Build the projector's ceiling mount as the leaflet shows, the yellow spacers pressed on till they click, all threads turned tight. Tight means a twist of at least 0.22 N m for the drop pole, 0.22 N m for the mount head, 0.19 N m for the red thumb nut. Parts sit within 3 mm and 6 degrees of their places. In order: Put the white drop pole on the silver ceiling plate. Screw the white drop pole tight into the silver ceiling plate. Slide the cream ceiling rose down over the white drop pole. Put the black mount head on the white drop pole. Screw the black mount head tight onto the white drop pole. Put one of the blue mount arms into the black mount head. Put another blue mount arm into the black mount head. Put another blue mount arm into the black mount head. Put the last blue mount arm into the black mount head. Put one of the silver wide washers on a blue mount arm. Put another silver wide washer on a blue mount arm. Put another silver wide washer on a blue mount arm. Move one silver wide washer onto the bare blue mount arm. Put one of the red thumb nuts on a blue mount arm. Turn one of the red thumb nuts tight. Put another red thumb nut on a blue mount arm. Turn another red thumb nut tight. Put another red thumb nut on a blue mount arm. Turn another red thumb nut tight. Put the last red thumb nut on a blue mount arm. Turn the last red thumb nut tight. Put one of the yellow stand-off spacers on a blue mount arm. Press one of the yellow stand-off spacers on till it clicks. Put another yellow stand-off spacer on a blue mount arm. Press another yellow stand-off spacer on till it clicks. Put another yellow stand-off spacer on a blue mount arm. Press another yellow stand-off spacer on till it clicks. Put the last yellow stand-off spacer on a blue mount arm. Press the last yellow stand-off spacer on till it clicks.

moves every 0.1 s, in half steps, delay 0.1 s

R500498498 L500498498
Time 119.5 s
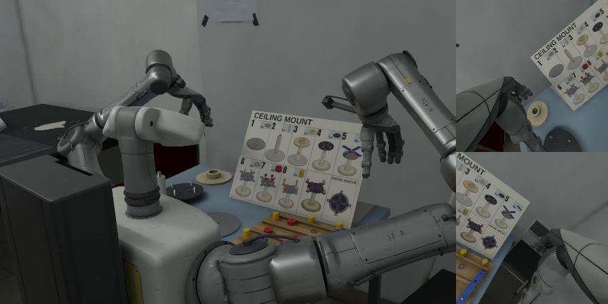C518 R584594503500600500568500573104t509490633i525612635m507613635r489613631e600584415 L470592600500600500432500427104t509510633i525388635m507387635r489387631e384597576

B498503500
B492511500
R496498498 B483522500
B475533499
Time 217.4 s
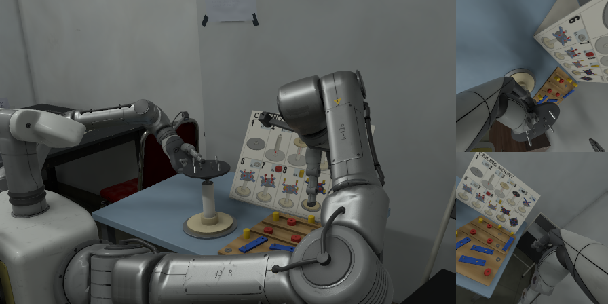C518 R547593466500600500568500573104t509490633i525612635m507613635r489613631e532581370 L477609557560496420488401496000t517457633i525441635m507443635r489453560e354587588

Lt503458475
Lt503458475
Lt502458475
Lt502458475
Lt502458475
L498500498498500498500t502458475
L498502498t502458475
L498502500t502458475
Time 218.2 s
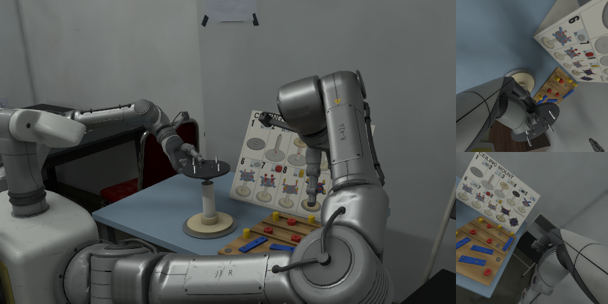C518 R547593466500600500568500573104t509490633i525612635m507613635r489613631e532581370 L477609557560495420487401496000t517458633i525441635m507443634r489453560e354587588

L498502500t502458475
L498504500t502458475
L498504498t502458475
L498504498t502458475
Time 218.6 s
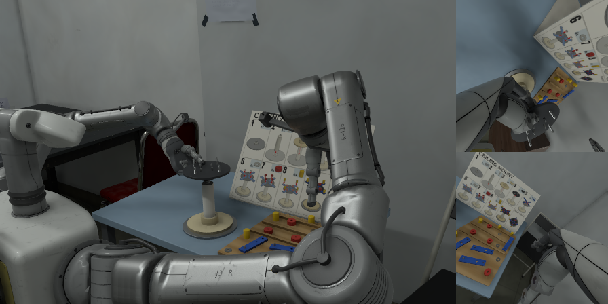C518 R547593466500600500568500573104t509490633i525612635m507613635r489613631e532581370 L477610557559495420487401496000t517458633i525441635m507443634r489453560e354588588

L498504498t502458475
L498504500t502458475
L498504500t502458475
L498504500t502459475
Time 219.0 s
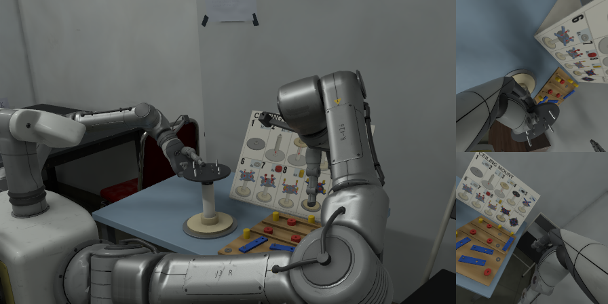C518 R547593466500600500568500573104t509490633i525612635m507613635r489613631e532581370 L477611557559495420487401496000t517458633i525441635m507443634r489453560e354588588

Lt502459475
Lt502458475
Lt502458475
Lt502458475
Lt502458475
L496500500t502458475i495523488
Lt502458475
Lt501458475
Lt501458475
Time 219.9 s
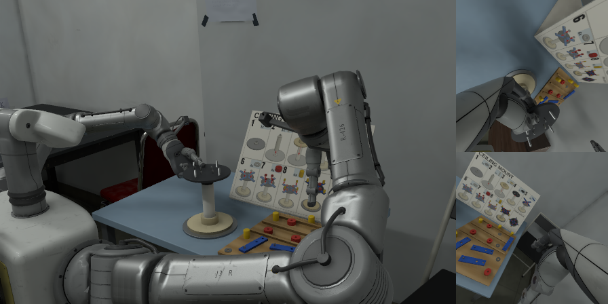C518 R547593466500600500568500573104t509490633i525612635m507613635r489613631e532581370 L477612557560495420487401496000t517458633i525441635m507444634r489453560e354588588

Lt500477490i498512495m499512493
Lt500499500i500501500m500501500
L498498500t500501500i500499500m499500500
Lm498499500
Lt500499499i500499499m499499499
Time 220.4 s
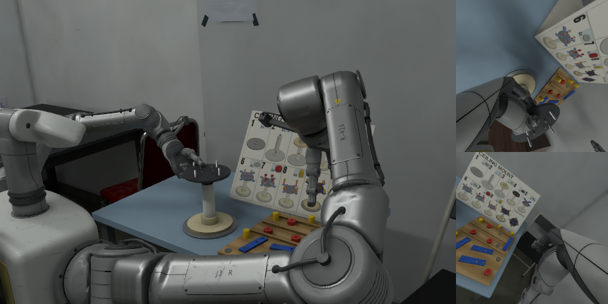C518 R547593466500600500568500573104t509490633i525612635m507613635r489613631e532581370 L477612557559495420487401497004t517461634i525440635m507442635r489453560e354589588

Lt500500499
Lt500503500i500495500m500495500
Lt499508500i500490500m500488500r500502505
Lt498510501i500488501m500487501r500503507
Lm500490501r500503507
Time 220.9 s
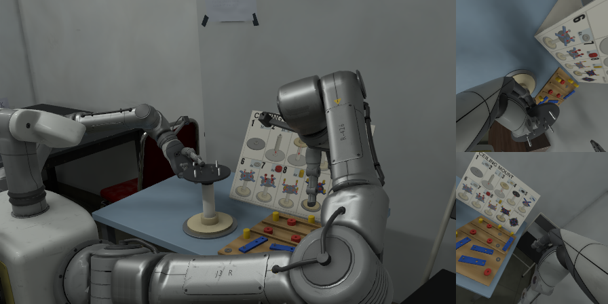C518 R547593466500600500568500573104t509490633i525612635m507613635r489613631e532581370 L477612557559495420487401497018t516466633i525432635m507433634r489455563e354589588

Lr500501506
hold
L491498507t500501500
L480498520r500500501
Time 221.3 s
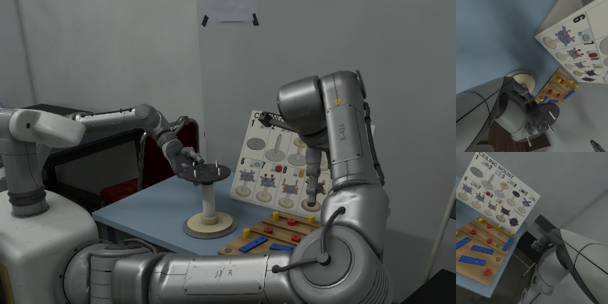C518 R547593466500600500568500573104t509490633i525612635m507613635r489613631e532581370 L477612557559495420487401497030t515472634i526426636m507426635r489457571e354589588

L471498534
L466498539e480498496
L469498537
L471498536
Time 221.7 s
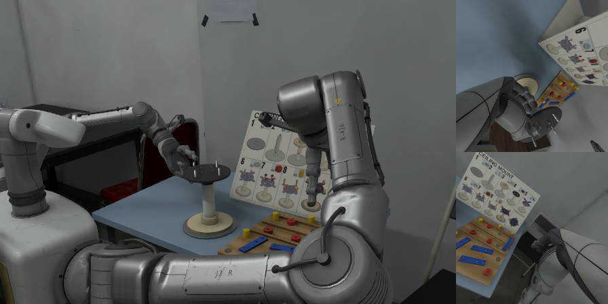C518 R547593466500600500568500573104t509490633i525612635m507613635r489613631e532581370 L472612563560495420487401497030t515472634i525426636m507426635r489457571e350589588

L478500526
hold
hold
hold
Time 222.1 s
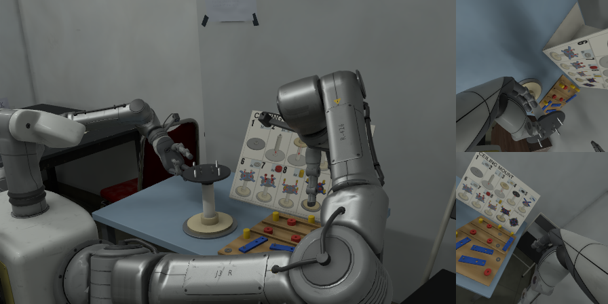C518 R547593466500600500568500573104t509490633i525612635m507613635r489613631e532581370 L468612569560495420487401497030t515472634i526426636m507426635r489457571e347589587

hold
hold
hold
Lt501493500i501489501m500495502r500500501
Lt505469496i503462497m500474505r500501517
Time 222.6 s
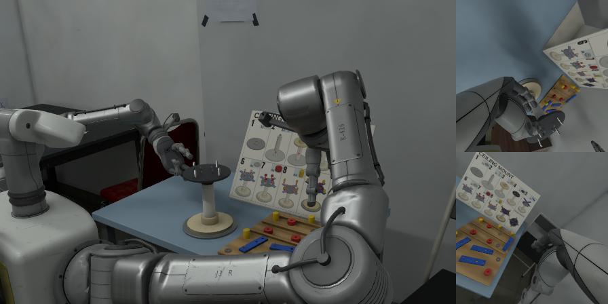C518 R547593466500600500568500573104t509490633i525612635m507613635r489613631e532581370 L468612568560495420487401497030t515472634i526425636m507426635r489457571e347589587

Lt511445484i503435481m499438496r496473551
Lt513437469i502439472m498427480r493417550
Lt510454471i500463475m498444473r493396516
Lt505478482i500485487m499477484r496419479
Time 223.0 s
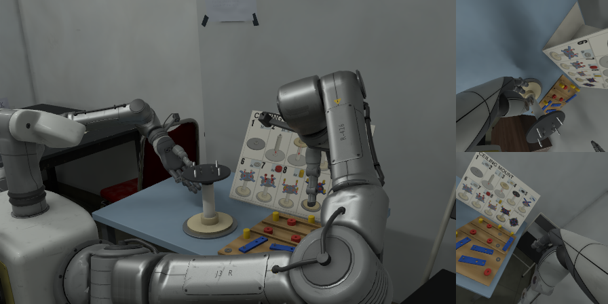C518 R547593466500600500568500573104t509490633i525612635m507613635r489613631e532581370 L468612568559495420487401497040t527410614i529355614m506353626r483400632e347589587

Lt501497498m499490491r500474486
Lt499503502i496511510m499504503r500496496
Lt498514501i490542528m499543521r501522513
Lt496531493i490575529m500595507r504575512
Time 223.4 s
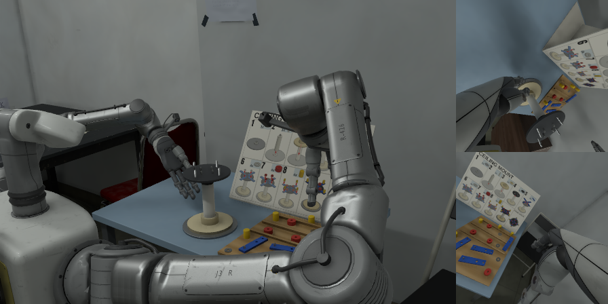C518 R547593466500600500568500573104t509490633i525612635m507613635r489613631e532581370 L468612568559495420487401497036t529401605i526355615m504343619r482352613e347589587

Lt494546484i494578515m502599465r507599475
Lt495537485i500556500m503561445r506573449
L498498500t498521486i502530496m502518462r503526452
Lt500505495
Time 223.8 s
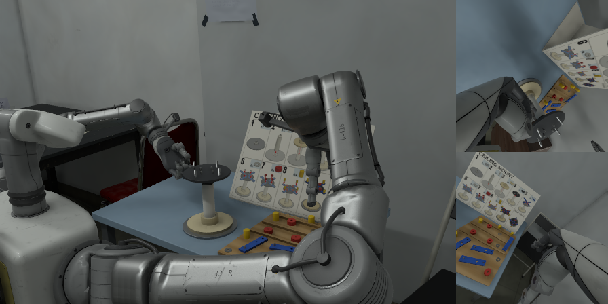C518 R547593466500600500568500573104t509490633i525612635m507613635r489613631e532581370 L468612568559495420487401497000t523447590i518441637m506452587r489456584e347589587

Lt500504498i500505499m500500497r500500493
L498496500502500500500
L493488507508506505500
L489476513517512512500
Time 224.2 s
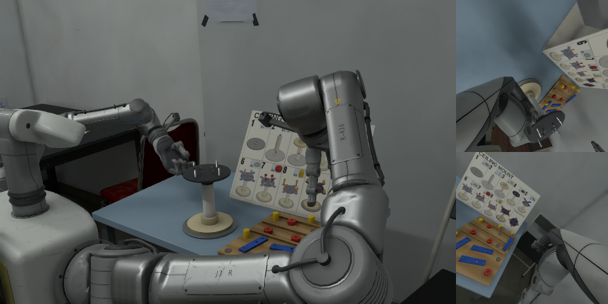C518 R547593466500600500568500573104t509490633i525612635m507613635r489613631e532581370 L468611569559496420487401496000t523452587i519448634m506453581r489456572e347589587

L493458511534526523500
L504444504553540533500
L515438493569548536500
L524442482579552533500e625414473
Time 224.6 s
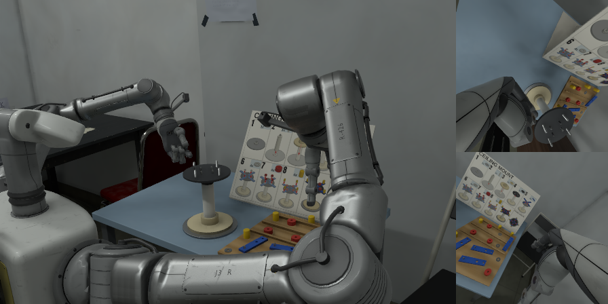C518 R547593466500600500568500573104t509490633i525612635m507613635r489613631e532581370 L467604571539529413501405469000t522452587i519448634m506453581r489456572e358581587

L531450473586554526500
L535462463589554518500
L536476457588552506500
L536486453589554498500
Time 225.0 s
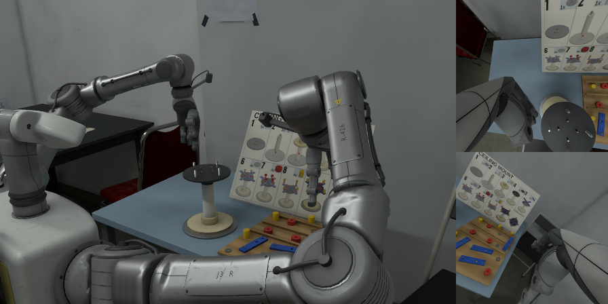C518 R547593466500600500568500573104t509490633i525612635m507613635r489613631e532581370 L472598566501579439493439421000t522452587i519448634m506453581r489456572e380565580

L536494451585552489500
L534500451576548483500
L526510460552534482500
L516518473529520489500
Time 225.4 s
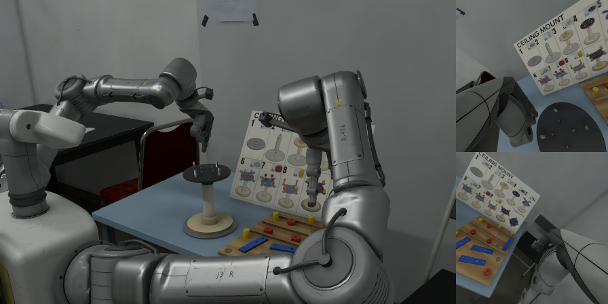C518 R547593466500600500568500573104t509490633i525612635m507613635r489613631e532581370 L479598559497600492459491409000t522452587i519448634m506453581r489456572e388558575

L507516489510508495500
L500506496502504498500
hold
hold
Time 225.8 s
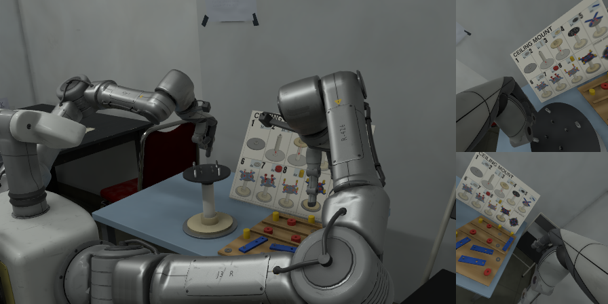C518 R547593466500600500568500573104t509490633i525612635m507613635r489613631e532581370 L481600557500600500453500411000t522452587i519448634m506453581r489456572e389559575

hold
hold
hold
L498508502
L498518502
